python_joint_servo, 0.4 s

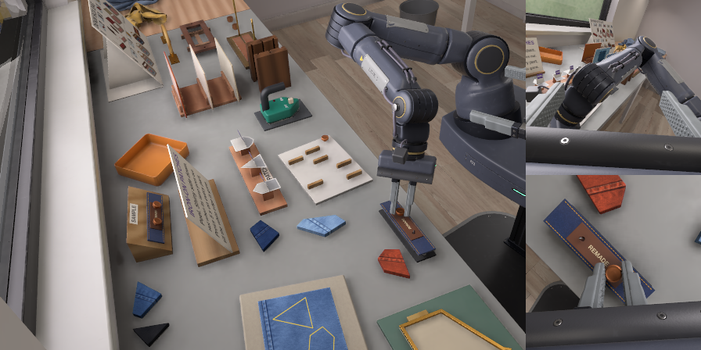R joints 25 61 70 111 -89 64 -136, 473 -21 48, 32 25 -91, 61 -79 0, 18. L joints -13 -5 -15 128 75 67 71, 345 54 318, 22 -97 -7, -94 -24 24, 110. Torso joints 432. Camera 1012 494 826, -31 -68 -66, -85 51 -13
right.servo_j([0.442, 1.058, 1.217, 1.939, -1.549, 1.117, -2.380])
right.gripper.move(0.018)
left.servo_j([-0.225, -0.084, -0.266, 2.232, 1.300, 1.173, 1.244])
left.gripper.move(0.110)
torso.move(0.432)

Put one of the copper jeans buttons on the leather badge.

right.servo_j([0.441, 1.061, 1.212, 1.938, -1.553, 1.115, -2.379])
right.gripper.move(0.031)
